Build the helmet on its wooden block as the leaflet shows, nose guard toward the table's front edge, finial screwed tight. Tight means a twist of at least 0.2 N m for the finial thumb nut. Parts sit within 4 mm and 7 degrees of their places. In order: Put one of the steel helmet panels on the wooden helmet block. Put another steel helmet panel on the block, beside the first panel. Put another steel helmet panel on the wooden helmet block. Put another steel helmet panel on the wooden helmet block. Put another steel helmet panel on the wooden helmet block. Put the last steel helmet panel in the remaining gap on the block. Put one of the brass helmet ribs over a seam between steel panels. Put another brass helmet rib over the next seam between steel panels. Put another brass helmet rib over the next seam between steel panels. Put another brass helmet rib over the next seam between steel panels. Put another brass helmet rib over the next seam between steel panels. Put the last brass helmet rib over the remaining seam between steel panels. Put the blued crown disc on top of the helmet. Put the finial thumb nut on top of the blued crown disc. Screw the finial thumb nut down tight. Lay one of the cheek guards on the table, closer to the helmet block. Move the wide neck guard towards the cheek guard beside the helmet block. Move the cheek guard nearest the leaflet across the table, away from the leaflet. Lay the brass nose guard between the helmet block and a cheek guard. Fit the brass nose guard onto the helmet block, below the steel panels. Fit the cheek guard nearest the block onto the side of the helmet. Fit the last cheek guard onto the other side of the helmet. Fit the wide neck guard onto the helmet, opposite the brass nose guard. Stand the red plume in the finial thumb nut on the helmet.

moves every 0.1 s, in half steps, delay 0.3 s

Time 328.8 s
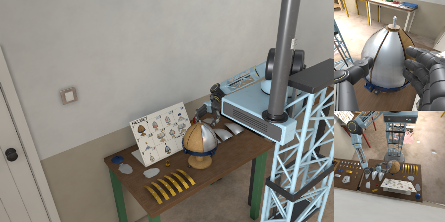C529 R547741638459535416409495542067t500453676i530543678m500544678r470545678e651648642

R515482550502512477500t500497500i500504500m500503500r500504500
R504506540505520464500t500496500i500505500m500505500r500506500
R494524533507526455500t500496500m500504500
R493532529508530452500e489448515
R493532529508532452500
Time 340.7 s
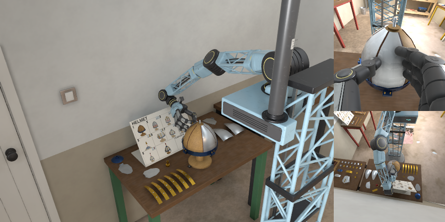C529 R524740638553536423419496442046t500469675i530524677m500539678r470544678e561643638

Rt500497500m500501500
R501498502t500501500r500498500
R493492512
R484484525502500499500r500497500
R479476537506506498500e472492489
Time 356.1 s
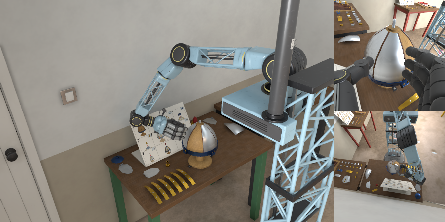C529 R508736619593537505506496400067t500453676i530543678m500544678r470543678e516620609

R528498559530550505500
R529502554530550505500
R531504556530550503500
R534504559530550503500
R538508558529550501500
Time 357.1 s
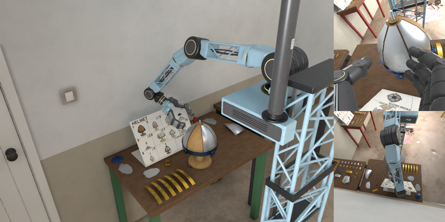C529 R518735645572553456433540438075t500450676i530548678m500548678r470548678e536618628

R556524547527552493500e571490541
R556526547527550491500e567488534
R557528545526550489500e564490531
R557528545524552490500e563488527
R559528544524552490500
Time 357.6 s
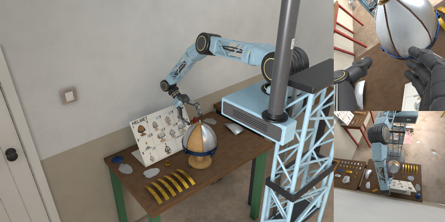C529 R531741657552563442417554485075t500450676i530548678m500548678r470548678e552616639

R559530543524550490500
R559530543526550487500
R557530545526552487500
R558530547526552487500
R560528546524550490500
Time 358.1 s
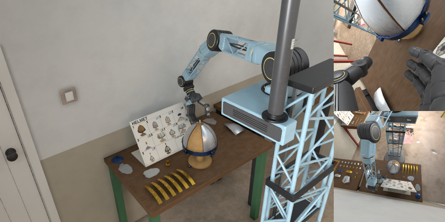C529 R545749669531572438428560534075t500450676i530548678m500548678r470548678e568614646

R558528547524550488500
R557528545524552488500
R557530545524552488500
R558530547524552488500
R557532545524552488500
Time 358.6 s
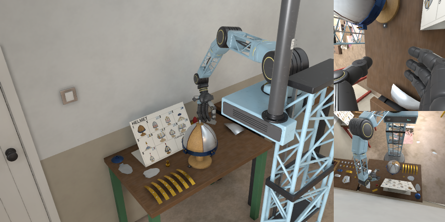C529 R560756680512582444460556573075t500450676i530548678m500548678r470548678e581612650

R559534543524552488500
R559532543524552488500
R561532542524552488500
R560532540524552488500
R558534541524552488500
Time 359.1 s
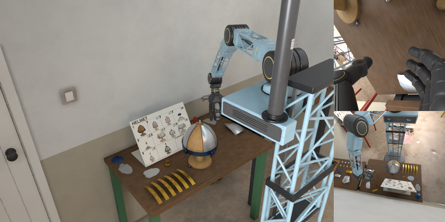C529 R574765692500591459505541591075t500450676i530549678m500549678r470548678e591610652

R558534539524552488500
R560532538524552488500
R555530537524550490500
R553530536524548490500
R544526532520540491500
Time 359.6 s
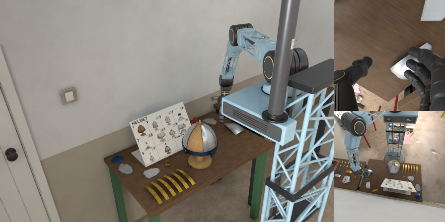C529 R590774703496598479551520584075t500450676i530549678m500548678r470548678e597610653

R529518525515530494500
R519508516511518495500
hold
R501500502504502499500
hold
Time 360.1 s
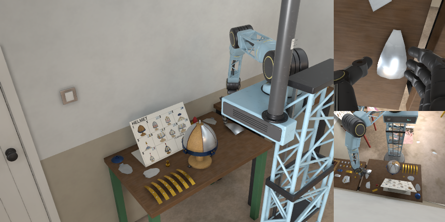C529 R602780712499600497580503560075t500450676i530549678m500548678r470548678e598613653

R500500500500500500500
hold
hold
R502514499
R504526499502500499500
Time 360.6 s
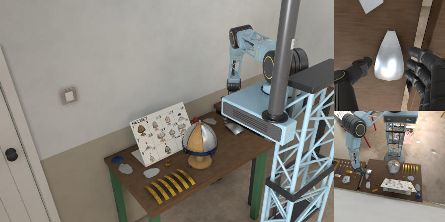C529 R603781713500600500582500557075t500450676i530549678m500548678r470548678e597613653

R506530498
R502524499
R502522499
R500520500
hold
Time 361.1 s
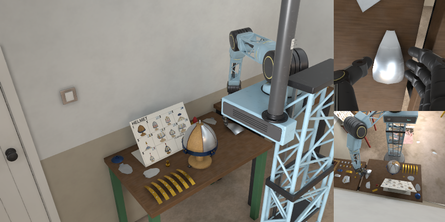C529 R604785713500600501582499557075t500450676i530549678m500548678r470548678e597617653

hold
hold
R500500500t500502500i500498500m500498500r500498500
Rt500505500i500495500m500495500r500495500
Rt500509500i500491500m500491500r500491500
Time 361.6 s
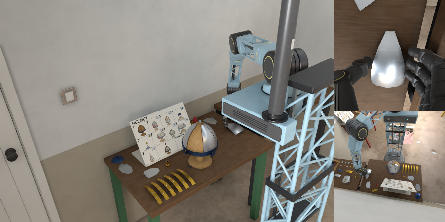C529 R604789713500600501582499557075t500450676i530549678m500548678r470548678e598620653

Rt500511500i500489500m500489500r500489500
Rt500512500i500488500m500488500r500488500
Rt500512500i500488500m500488500r500500499
Rt500512500i500488500m500488500r500502500
Rt500502499i500500499m500501500r500498499
R502502499t500510497i500498498m500495498r500491499
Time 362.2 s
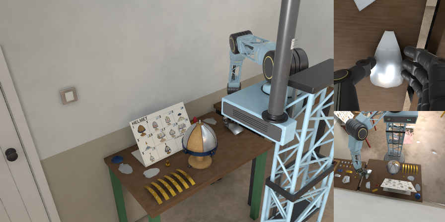C529 R604789714500600501582499557055t500459676i530538678m500537678r470540679e598621653

Rt500519493i500494497m500490496r500485497
Rt500527491i500488497m500485496r500482497
Rt500526491r500482496
Rm500485496
Ri500498499
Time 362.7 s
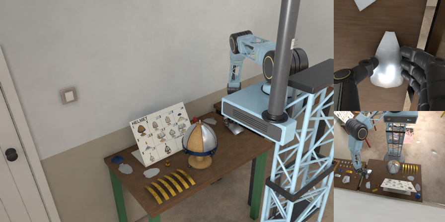C529 R604789713500600501582500557046t500465676i530528677m500534678r470541678e598621653

hold
R500496500
R500486500
R499470498
R497450488502502499500
R492440471506506498500
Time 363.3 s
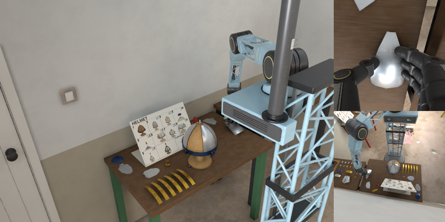C529 R604789713500600501582499557045t500466675i530519674m500535678r470541678e598620653

R479438445510512499500
R468444417510516499500
R458448403510518499500
R453448401510518497500
R451446399507516496500
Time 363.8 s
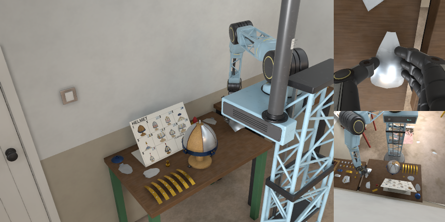C529 R602777708500600506585496553045t500466675i530519674m500535678r470541678e596604653

R455446398507514494500
R457446398507514494500
R461446399506514492500
R465444399506514492500
R467442397508514490500e416444454
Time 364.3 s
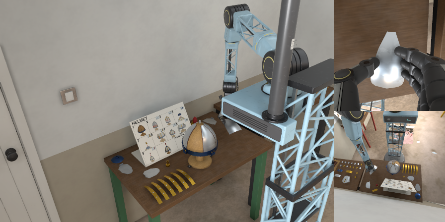C529 R591764683504599515591490539045t500466675i530519674m500535678r470541678e587582648

R473440396510514489500e410446447
R473438397512512489500e408450441
R473438397513512488500e409454437
R472438400516512490500e408458433
R467440399516512490500
